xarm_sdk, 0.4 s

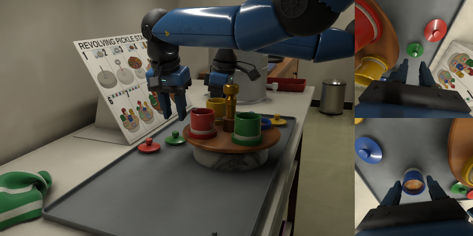R 555 -169 50, 14 0 -99, -7 100 -1, 66. L 616 -22 85, 0 -29 -96, 100 -1 0, 31. Base. Camera 272 687 324, 41 -86 -30, -91 -42 -3
right.set_servo_cartesian([554.7, -169.3, 49.5, -179.7, 8.2, -176.0])
right.set_gripper_position(594)
left.set_servo_cartesian([615.9, -22.4, 85.4, 179.9, 17.1, 89.7])
left.set_gripper_position(278)
base.move(0.0, 0.0, 0.0)

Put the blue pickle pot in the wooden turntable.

right.set_servo_cartesian([555.3, -169.7, 49.0, -179.7, 8.2, -176.0])
right.set_gripper_position(386)
left.set_servo_cartesian([616.0, -22.2, 85.3, 179.9, 17.1, 89.7])
base.move(0.2, 0.0, 0.0)
